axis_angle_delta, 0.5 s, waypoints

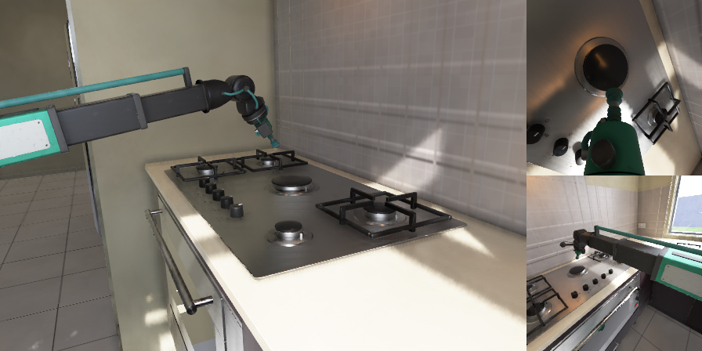R 710 -558 138, 42 -35 -84, 32 -81 50, 40. Camera -312 -927 336, 90 36 -25, 36 -93 -4

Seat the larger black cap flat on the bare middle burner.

position: -3.1 2.4 2.8; rotation: -0.65 -0.76 0.00 18.4
